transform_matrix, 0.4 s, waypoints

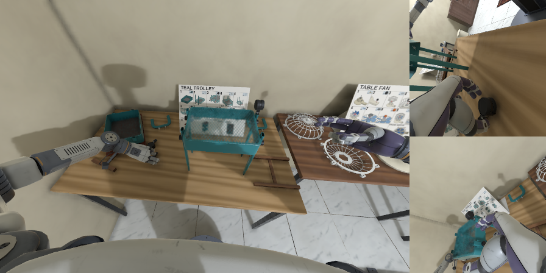R 425 -329 401, 0 100 0, 94 0 -34, 79, tips 15 0 124, 24 93 125, 6 94 126, -10 40 66, -22 39 60. L 498 328 38, 44 -16 -88, 34 94 0, 52, tips 15 -13 125, 24 -80 126, 6 -81 125, -10 -40 66, -22 -39 59. Base. Head 5 49. Camera 127 6 678, 65 5 -76, 8 -100 0
right matrix: 0.339 0.941 -0.001 0.425 -0.002 0.001 1.000 -0.329 0.941 -0.339 0.002 0.401; gripper: 0.079; thumb: 0.015 0.000 0.124; index: 0.024 0.093 0.125; middle: 0.006 0.094 0.126; ring: -0.010 0.040 0.066; little: -0.022 0.039 0.060
left matrix: -0.831 0.342 0.440 0.498 0.303 0.940 -0.159 0.328 -0.468 0.001 -0.884 0.038; gripper: 0.052; thumb: 0.015 -0.013 0.125; index: 0.024 -0.080 0.126; middle: 0.006 -0.081 0.125; ring: -0.010 -0.040 0.066; little: -0.022 -0.039 0.059
base: 0.000 0.000 0.000
head: 0.082 0.859

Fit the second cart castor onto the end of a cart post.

right matrix: 0.340 0.941 -0.001 0.424 -0.002 0.001 1.000 -0.330 0.941 -0.340 0.002 0.400; thumb: 0.015 -0.001 0.124; index: 0.024 0.094 0.125; little: -0.021 0.039 0.060
left matrix: -0.830 0.341 0.441 0.499 0.302 0.940 -0.158 0.328 -0.468 0.002 -0.883 0.024; thumb: 0.015 -0.014 0.125; middle: 0.006 -0.080 0.125; little: -0.021 -0.039 0.059
head: 0.083 0.859
